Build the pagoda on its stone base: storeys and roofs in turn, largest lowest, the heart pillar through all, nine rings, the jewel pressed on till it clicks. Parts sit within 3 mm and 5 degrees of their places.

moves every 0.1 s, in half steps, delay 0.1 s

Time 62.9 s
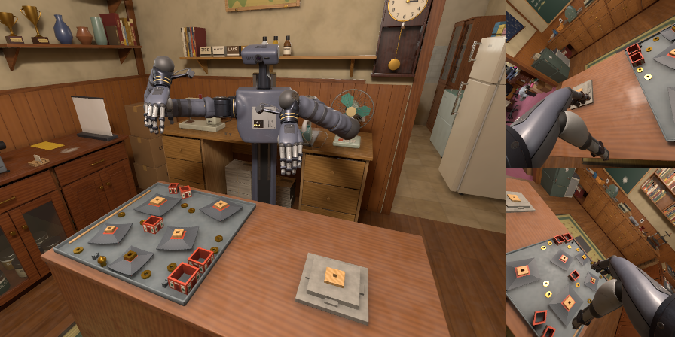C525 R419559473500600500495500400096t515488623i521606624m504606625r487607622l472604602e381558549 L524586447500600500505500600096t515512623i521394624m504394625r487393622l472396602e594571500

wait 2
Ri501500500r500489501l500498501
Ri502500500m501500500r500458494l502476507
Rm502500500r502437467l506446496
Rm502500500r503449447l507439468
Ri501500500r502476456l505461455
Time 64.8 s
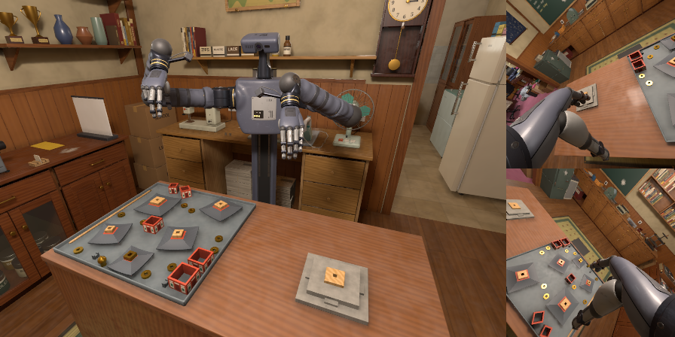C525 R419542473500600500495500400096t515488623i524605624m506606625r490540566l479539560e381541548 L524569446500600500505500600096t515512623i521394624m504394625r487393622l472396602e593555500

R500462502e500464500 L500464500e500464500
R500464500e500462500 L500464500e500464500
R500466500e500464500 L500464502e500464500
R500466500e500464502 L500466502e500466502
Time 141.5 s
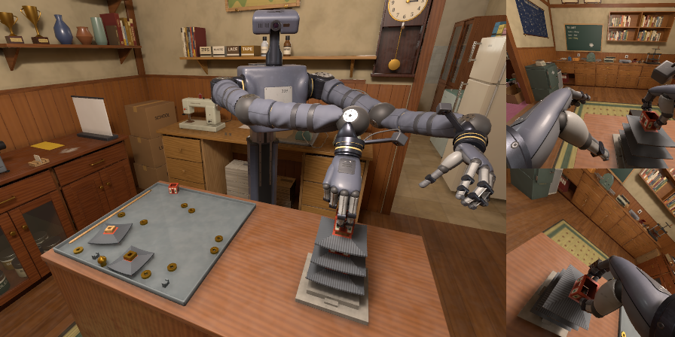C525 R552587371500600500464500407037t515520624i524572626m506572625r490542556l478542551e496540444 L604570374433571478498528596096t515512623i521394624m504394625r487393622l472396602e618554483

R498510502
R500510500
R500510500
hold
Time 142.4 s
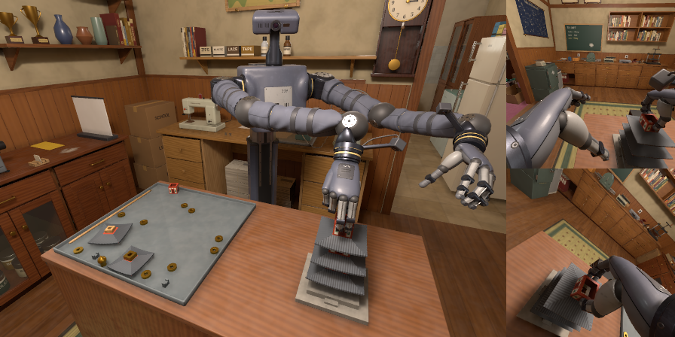C525 R551589371500600500464500407037t514520624i524571626m506571625r490543556l478542551e496541445 L604570374433571478498528596096t515512623i521394624m504394625r487393622l472396602e618554483

R500500500t501516497i499492499m500492498
R500498500t500505499i500497499m500497499
R500496500t500499500i500501500m500501500
R500492500t500498500i500502500m500502500
R496478498t500497500i500504500m500503500
R486464496t500496500i500504500m500504500
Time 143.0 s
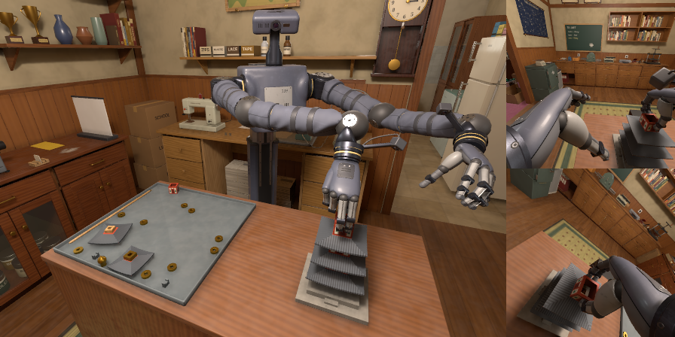C525 R551587370500600500464500407042t514517624i524574626m507574626r490543556l478542551e496540444 L604570374433571478498528596096t515512623i521394624m504394625r487393622l472396602e618555483

R458464496500504500500t500495500i500507500m500507500r500498503l500498504
R428474498500510500500t501497500i500505500r500499503l500499503e426488479
R400484505500516500500t501499500r500498507l501498506e398496479
R382494515500520500500r500500504e384502483
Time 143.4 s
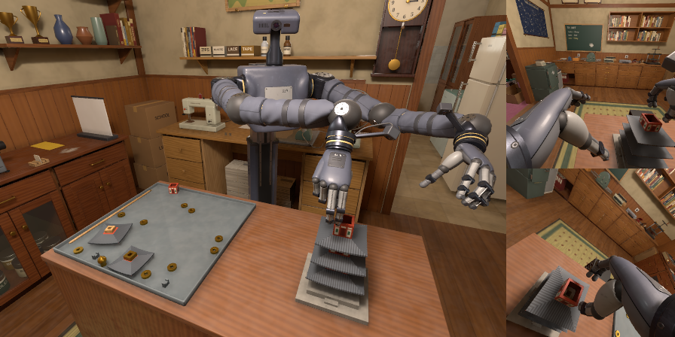C525 R537580370500600499458499409052t515513624i524580626m507580626r490542560l478540554e481538440 L604570374433571478498528596096t515512623i521394624m504394625r487393622l472396602e618554483

R376502523502522500500r500499503l500500503
R376506527502524500500r500500502l500500502
R376510529502524500500l500500502
R374516531502524500500r500500502l501499502e392512519
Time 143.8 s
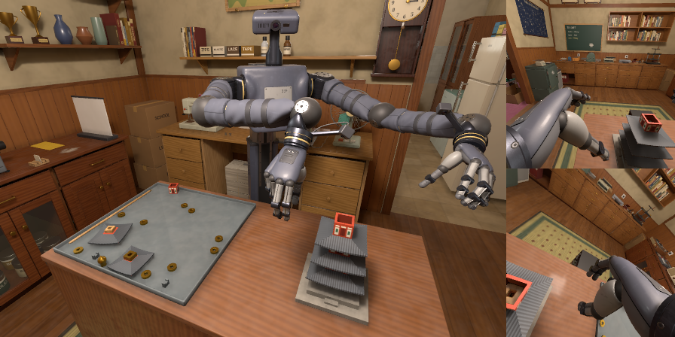C525 R513581375500600499444500417053t515513624i524580626m507581626r490541563l478540558e455541440 L604570374433571478498528596096t515512623i521394624m504394625r487393622l472396602e618554483

R374518533500524500500r500500502e400508523
R376518533502524500500e404508531
R376520533502524500500r500499501e412510535
R378520535500524502500e412508543
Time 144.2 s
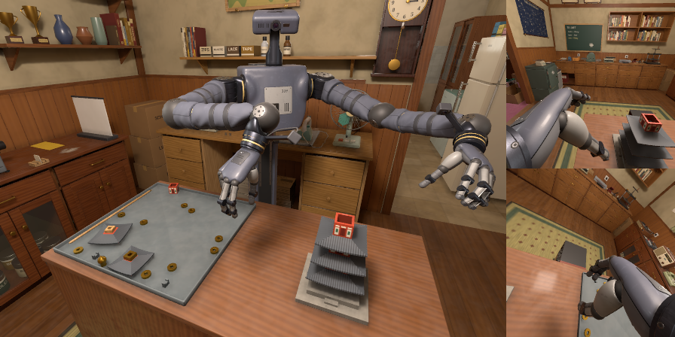C525 R481586383501600499428500430053t515513624i524580626m507581626r490541566l479539559e433543447 L604570374433571478498528596096t515512623i521394624m504394625r487393622l472396602e618554483

R380524535500524502500e418508547
R380524535502524500500e422502551
R380526537502524500500
R380526537500524500500
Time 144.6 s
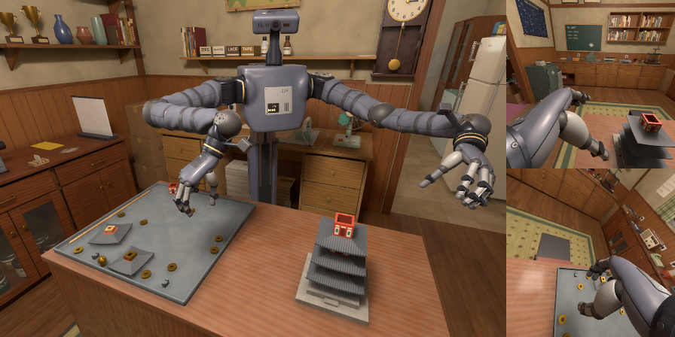C525 R457590389500600500418500443053t515513624i524580626m507581626r490540566l479539559e415544459 L604571374433571478498528596096t515512623i521394624m504394625r487393622l472396602e618555483

R380528537500524500500
R382530539502524500500
R384532539502524500500
R384532539500524500500
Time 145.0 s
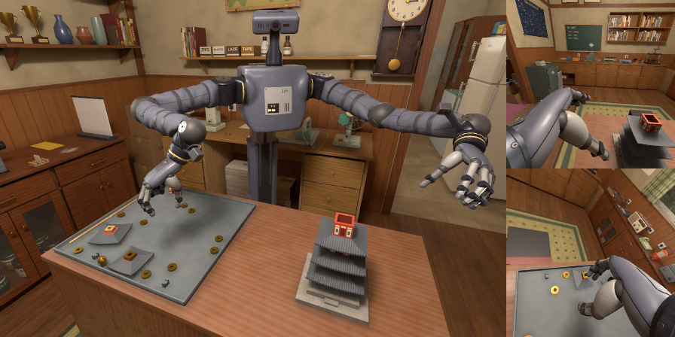C525 R431597398500600500409500459053t515513624i524580626m507581626r490540566l479539559e401544473 L604570374433571478498528596096t515512623i521394624m504394625r487393622l472396602e618554483

R384534541500524502500
R384538541500524502500
R386542543500524500500
R390544545500524500500
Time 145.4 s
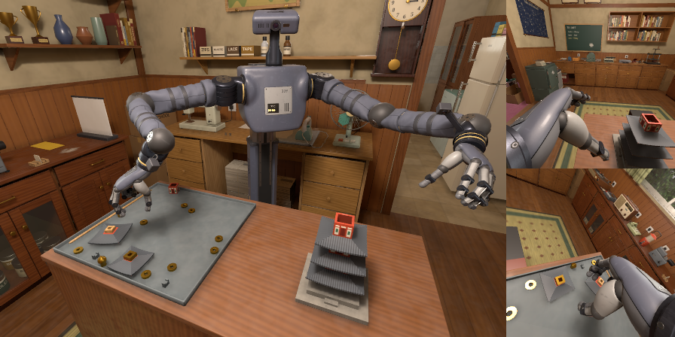C525 R404605407500600500403500477053t515513624i524580626m507581626r490540566l479539559e393541486 L604570374433571478498528596096t515512623i521394624m504394625r487393622l472396602e618555483

R396548545500524500500
R402552545500522500500
R420552541500520500500
R442552536500516502500
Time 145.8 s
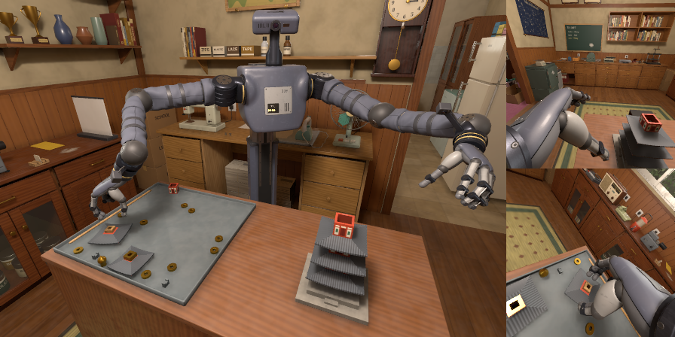C525 R380618418501600500400501496053t515513624i524580626m507581626r490540566l479539559e390540492 L604570374433571478498528596096t515512623i521394624m504394625r487393622l472396602e618555483

R466544528500510502500
R486536522
R496520512
hold
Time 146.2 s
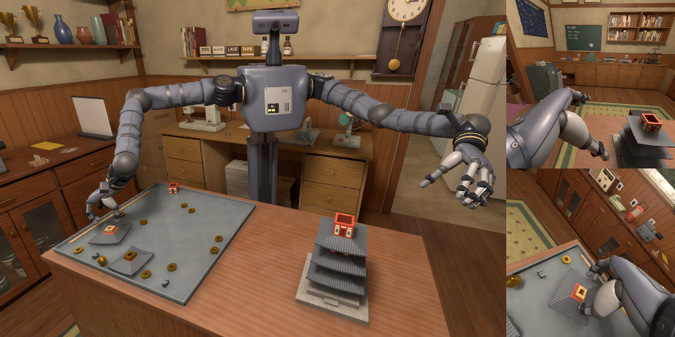C525 R375626422500600500400500500052t515513624i524580626m507581626r490540566l479539559e390540493 L604570374433571478498528596096t515512623i521394624m504394625r487393622l472396602e618555483

hold
hold
R500510500
R500520500
R500524500
